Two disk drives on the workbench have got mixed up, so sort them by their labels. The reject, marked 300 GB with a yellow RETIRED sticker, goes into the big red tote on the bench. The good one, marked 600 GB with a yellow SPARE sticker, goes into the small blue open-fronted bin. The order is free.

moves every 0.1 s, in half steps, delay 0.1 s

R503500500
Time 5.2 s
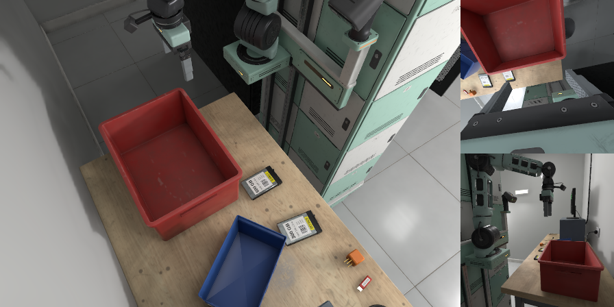C558 R461649414500600500448500585110e514579480

R513514493
R530538483
R548564472499500502500
R561582467
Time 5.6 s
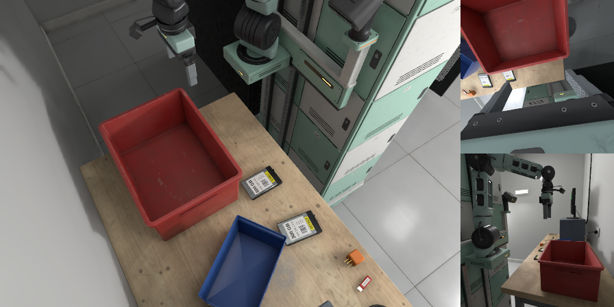C558 R465656411500600500448500585110e514579479

R567592465497500503500
R567594462
R570594462497500503500
R568594460
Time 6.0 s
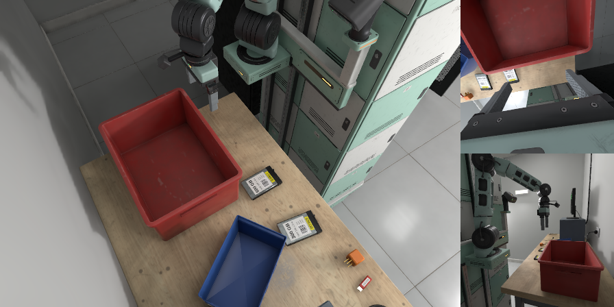C558 R478674404498600499448500585110e512580474

R568592460497500503500
R568594460497500503500
R568592460497500503500
R568594460497500503500
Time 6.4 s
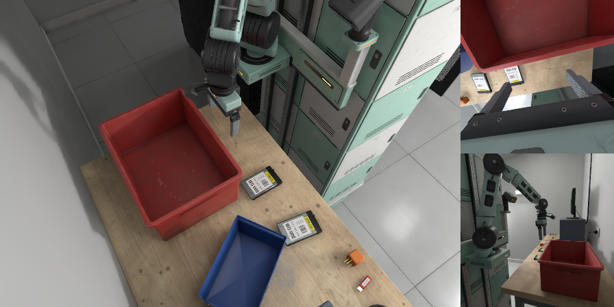C558 R492693396496600498448500585110e509582463

R568594460497500503500
R570594462497498503500
R569594463497498503500
R566592463497500503500
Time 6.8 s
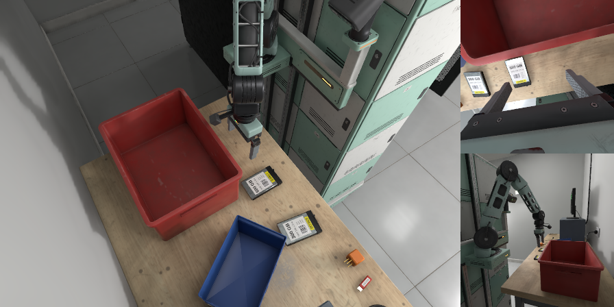C558 R505712388494600497447500585110e508588445

R567594462
R567596462499500502500
R559590466
R548578472497500500500
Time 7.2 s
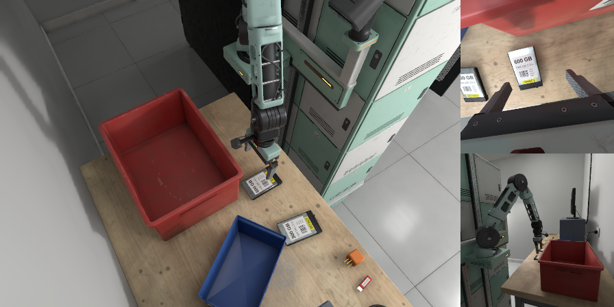C558 R518731381492600496448499585110e515598426

R534556481497500500500
R520534491
R508514496
hold
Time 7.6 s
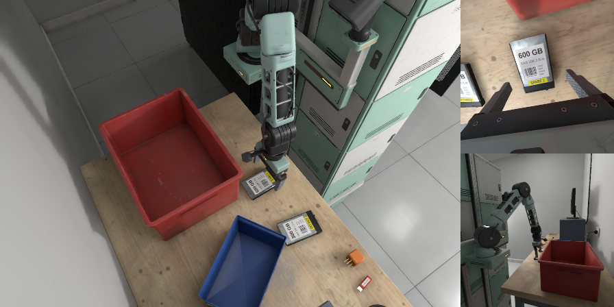C558 R522739378492600495448500585110e520604419

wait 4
R502498501
hold
hold
R502502501
R502518501
R503536500
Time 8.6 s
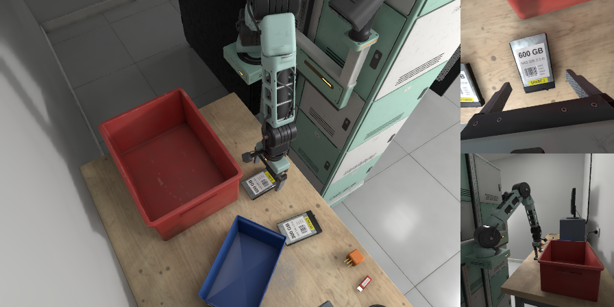C558 R522739378492600495448500585110e520605418

R503540500
R501530498500500500460
R500518500500502500460
R502508501500500500460
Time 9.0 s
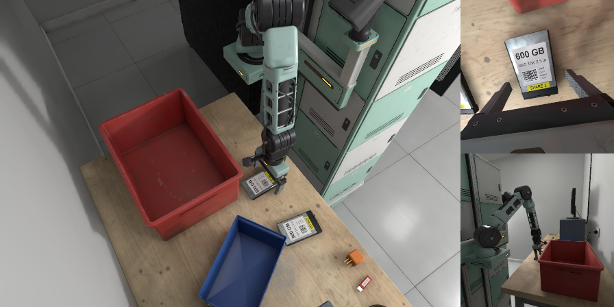C558 R522746378493600495447500585110e522610414

R502502501499500502460
R502498501499500502460
R502498501500500500490
R502498501500500500490
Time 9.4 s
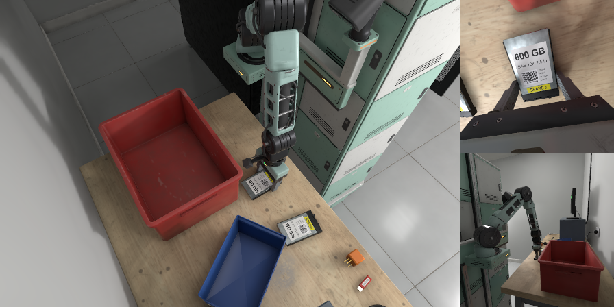C558 R523747378492600495448500585074e523610413

R500498500500500500490
hold
hold
hold
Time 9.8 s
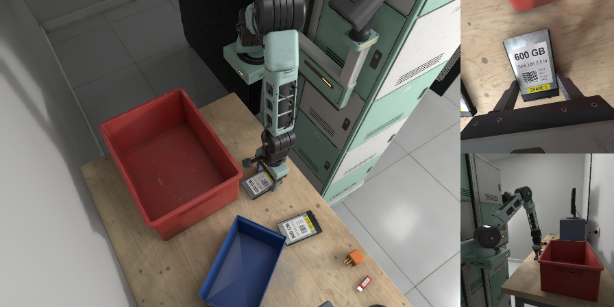C558 R523747378492600495448500585074e522610413

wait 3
R507470495
R511438486
R520406472499496502500
R524394461500492500500
R526390446500484500500
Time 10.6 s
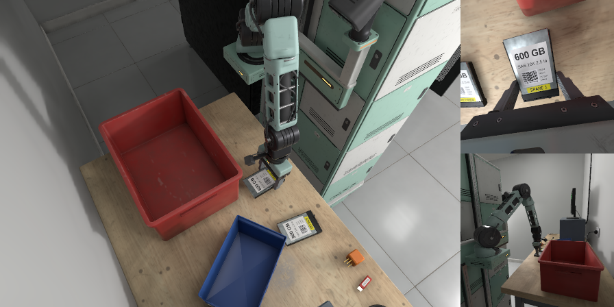C558 R525735375492600495446500584074e520602422

R518396437500478500500
R499410425500474500500
R480422411500472500500
R460442403500470500500
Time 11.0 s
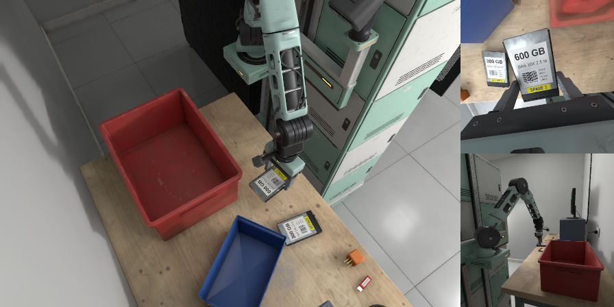C558 R527715361493600494434500576074e515599425

R450456400499468502500
R444470395499468502500
R446482392500470500500
R449496391500472500500
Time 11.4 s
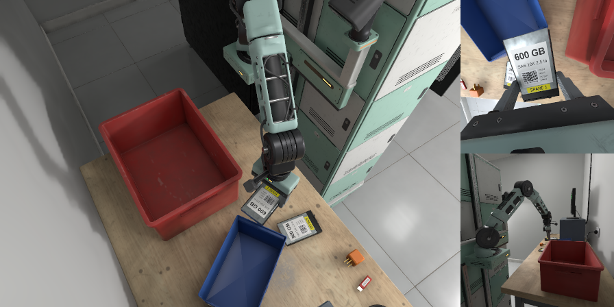C558 R517708341494600493420499560074e508607416

R453504390497474500500
R462510402497478500500
R471510415497484500500
R483508445
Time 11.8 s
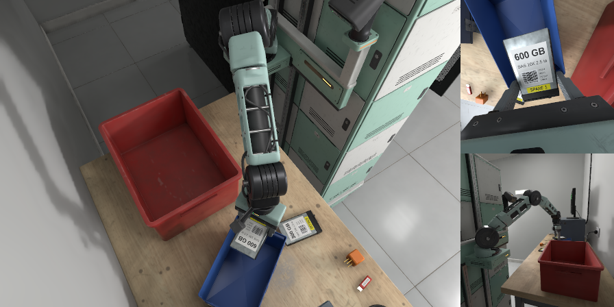C558 R508709321496600493411500546074e503623404

R494504469499496502500
hold
R503496497
hold
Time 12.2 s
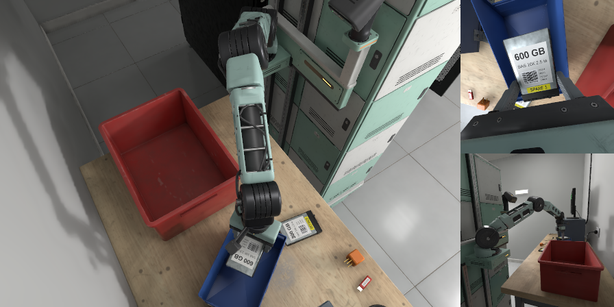C558 R507710315496600492410499543074e503628401

hold
hold
R502526501498502499500
R503558500498504499500
R503590500
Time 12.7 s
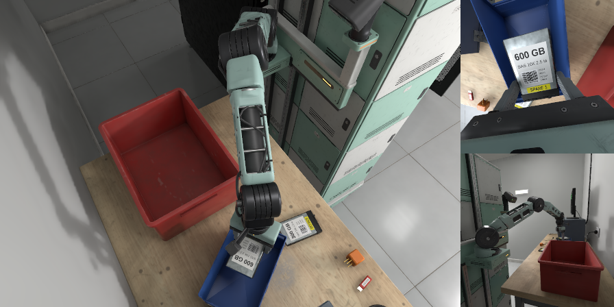C558 R507716315496600492410500544074e503630400

R503600500
R502608501499502502500
R500602503e493554477
R502580501e490548481
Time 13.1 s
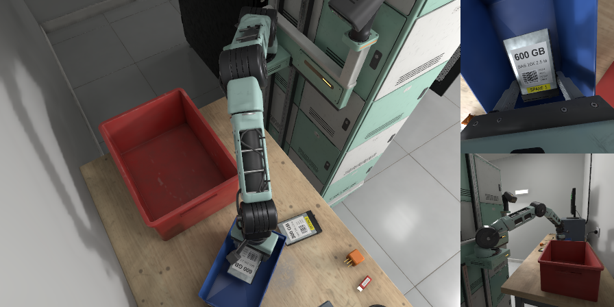C558 R507736314496600492411500546074e503640395

R502556501498500499500e496534486
R500534500e501520493
R502522501500500500512
hold
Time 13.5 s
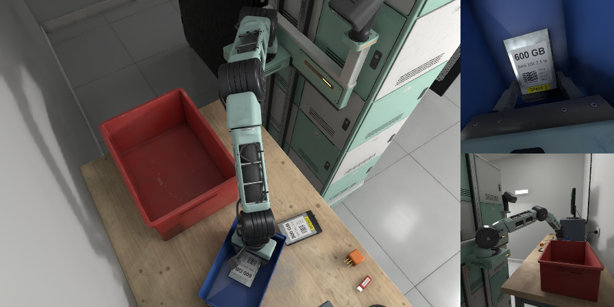C558 R507746314496600492411500546074e502645393

R502502501
hold
hold
hold
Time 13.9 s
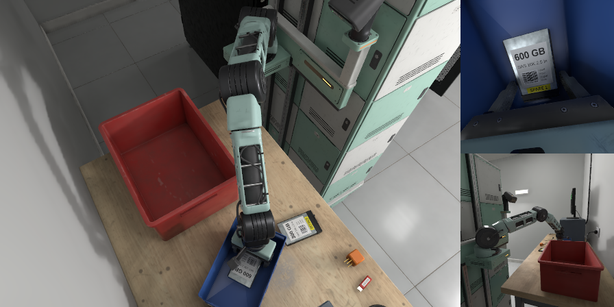C558 R507746314496600492411500546086e503646393

R503468503
R502436504
R503402505
R504390511
R509382520500502500500
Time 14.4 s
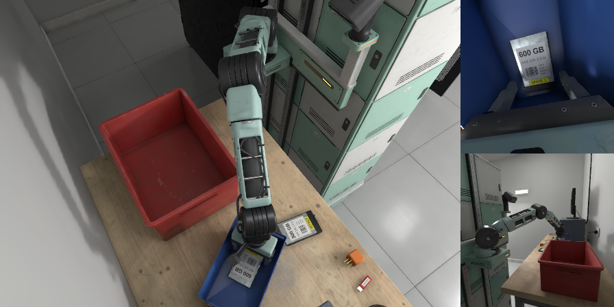C558 R507733315496600492411500546086e503636397

R516388534501508498524
R533404548501520498500
R550424556503530497500
R568456556504536495500
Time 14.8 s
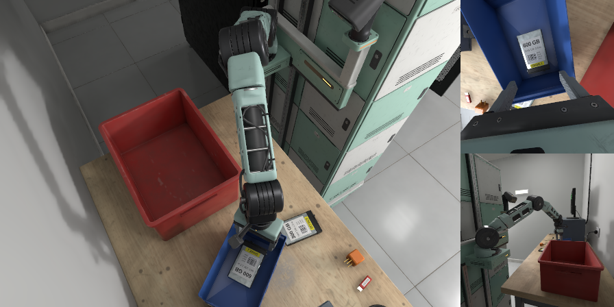C558 R512713322496600492415501553086e506620406

R577488545505540497500
R580518534505540497500
R577536529503540497500
R568550524503540497500
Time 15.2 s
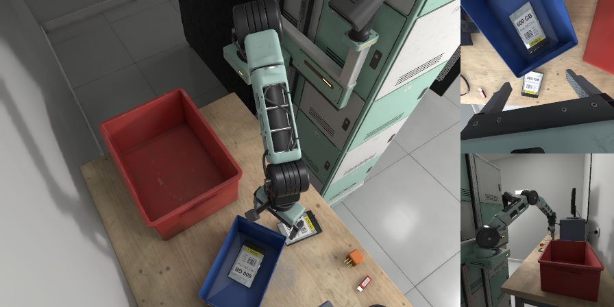C558 R526712330497600496432501574110e514616408

R568562524504540495500
R563576521504540495500e532530477
R556586520503536497500
R544584515503526497500
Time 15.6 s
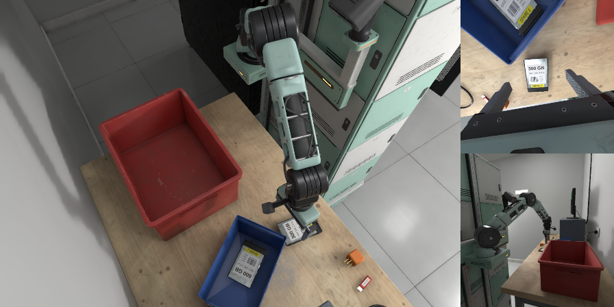C558 R539725335499600499455501589110e522621404

R528576510501514498500
R513552506
R506530502
R502510501
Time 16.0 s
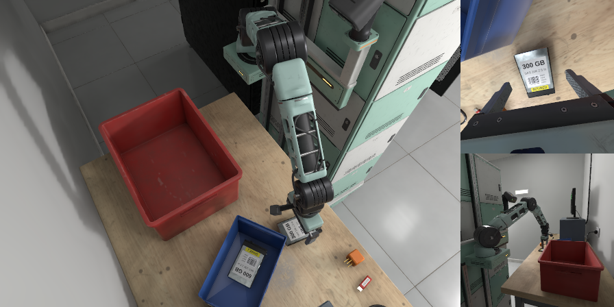C558 R544738336500600500463500593110e525627401

hold
hold
hold
R503518500
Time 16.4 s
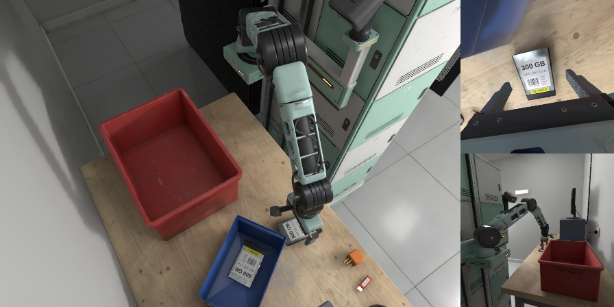C558 R544739336500600500463500593110e525627400

R507536498
R506542499
R504530498500500500460
R500518500500500500460
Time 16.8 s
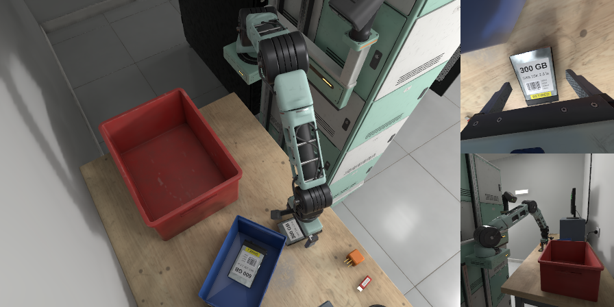C558 R544746336500600500463500593110e526632398

R500508500500500500460
hold
R500500503500500500460
R502498501500500500460
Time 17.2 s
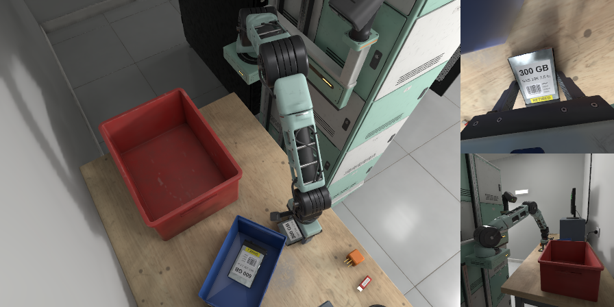C558 R544747336500600500463500593074e526633398

R502498501500500500490
R502498501500500500490
R502498501500500500490
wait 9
R498470506
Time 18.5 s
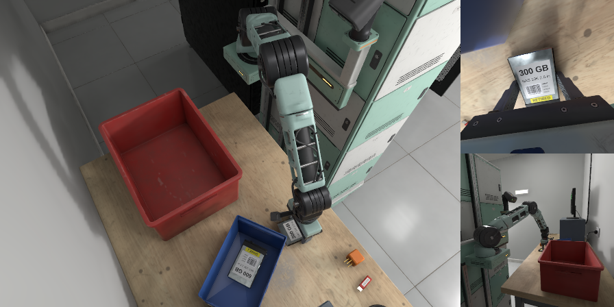C558 R544747336500600500463500593074e526633398

R496440512
R490406518
R487392525
R480384530
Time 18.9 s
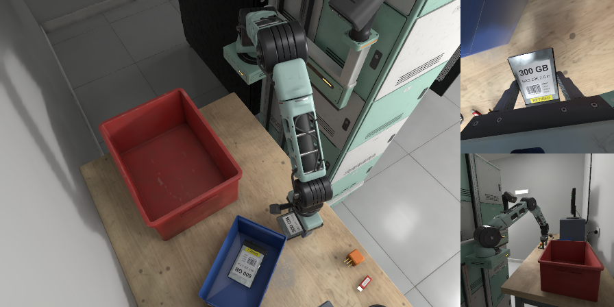C558 R542733339500600500463500593074e524622404

R473388533
R456396531
R439402530
R423414528
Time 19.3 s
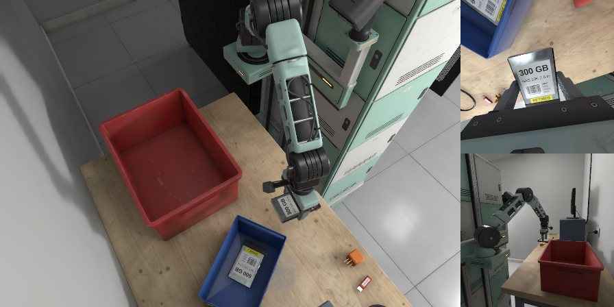C558 R534712345500600500463500593074e519608415

R412424526
R406434524
R400440522
R395450521
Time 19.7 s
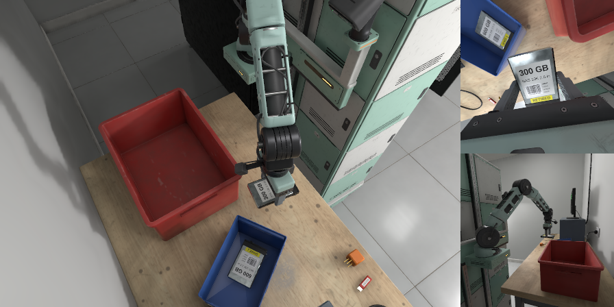C558 R516699349500600500463500593074e510600424

R391458520
R390468521
R389476526
R388486530
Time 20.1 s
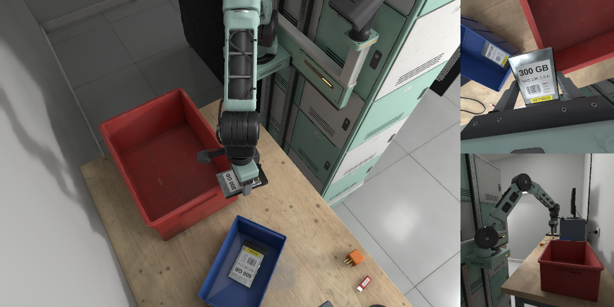C558 R494693353500600500463500593074e502597430

R388494530e450500521
R389504531
R390510534
R393518534
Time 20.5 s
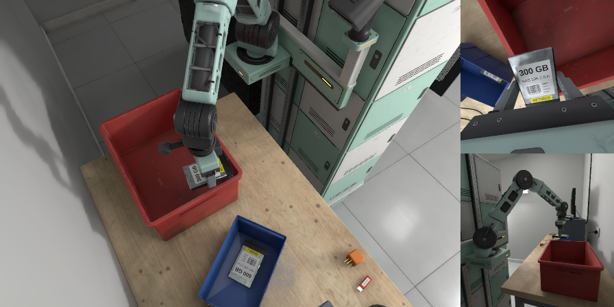C558 R472693359500600500463500593074e492597433

R394522535
R411522530
R433518525
R465510515
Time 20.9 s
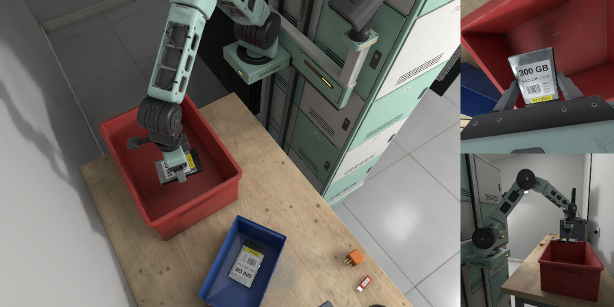C558 R454698365500600500463500593074e484600434

R487502507
hold
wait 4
R506496499
hold
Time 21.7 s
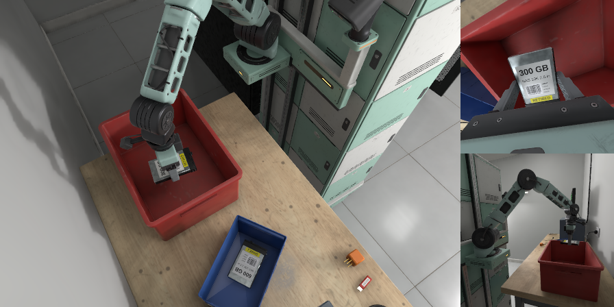C558 R452699365500600500463500593074e483600434

hold
hold
R500526500
R498558499
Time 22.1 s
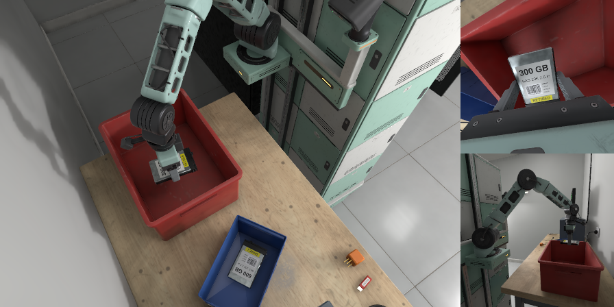C558 R452700365500600500463500593074e483600433

R498592499
R501602498
R503610500
R502612501
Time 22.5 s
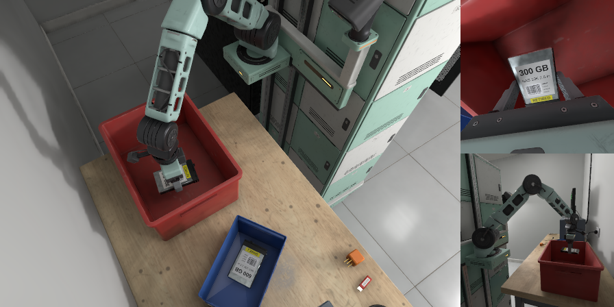C558 R452720365500600500463500593074e479608426

R502610501
R502602501
R503580500
R502556501
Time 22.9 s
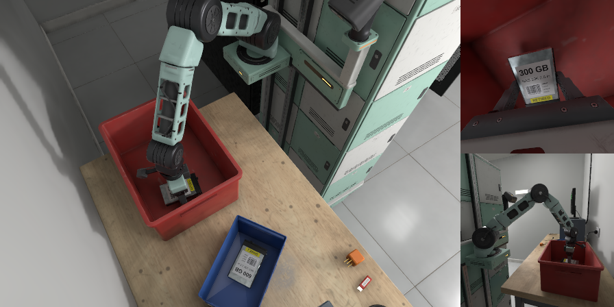C558 R452741365500600500463500593074e475619418

R502534501
R503524503500500500512
R503510500
hold
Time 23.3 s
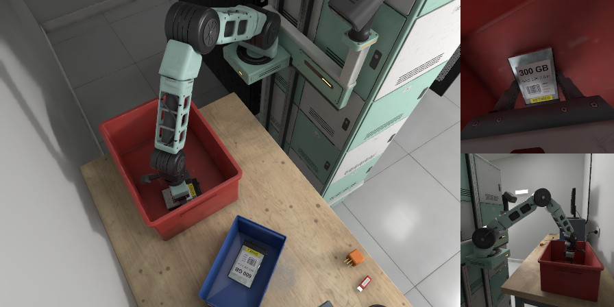C558 R452746365500600500463500593074e474623416

R502498501
hold
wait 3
R502470501
R502440501
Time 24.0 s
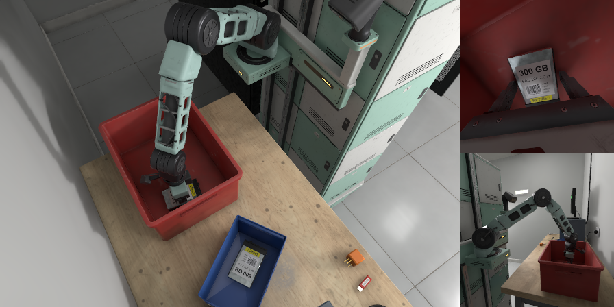C558 R452746365500600500463500593086e474622416

R502408501
R505396504
R503386505
R505386507
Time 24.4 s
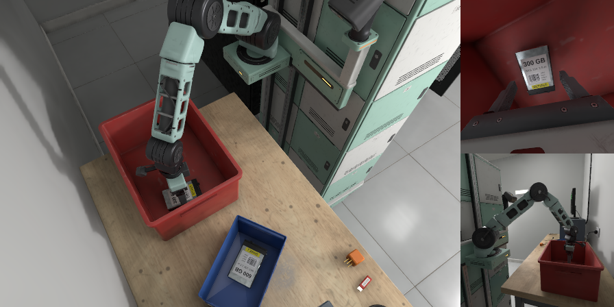C558 R452729365500600500463500593086e478611424

R507386511
R510386513
R515388523
R517392530500500500524
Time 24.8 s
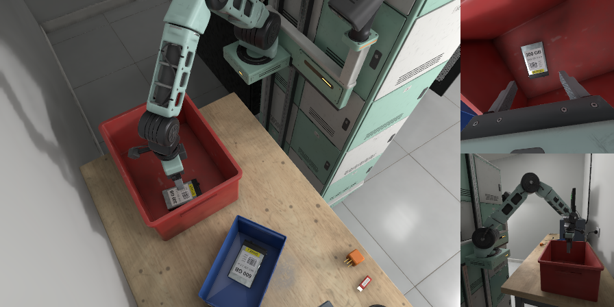C558 R453706367500600500463500593086e484600434

R521394538
R522398539
R522414533
R517434527
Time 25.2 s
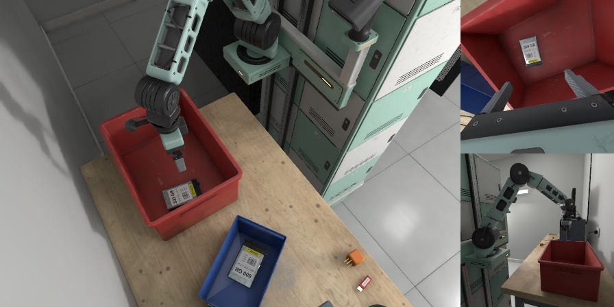C558 R457686374500600499463500593110e491591445

R510462516
hold
hold
hold
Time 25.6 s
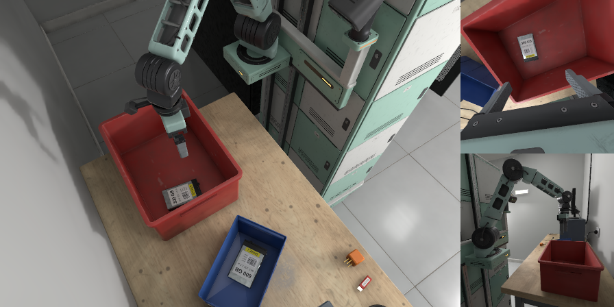C558 R458680377500600500463500593110e493589448

hold
hold
hold
hold
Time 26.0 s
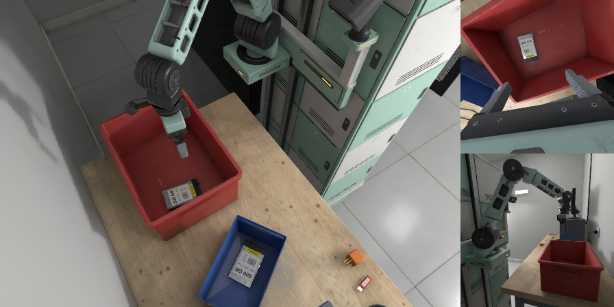C558 R458680377500600500463500593110e493589448

hold
R502500501
hold
hold
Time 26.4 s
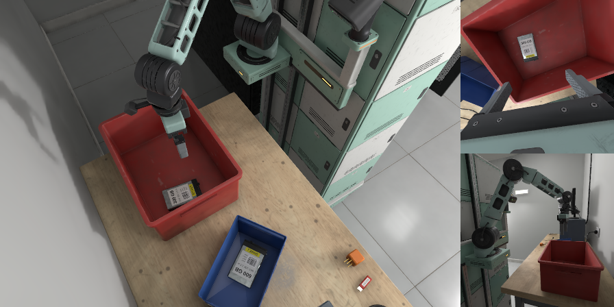C558 R458680377500600500463500593110e493589448

done
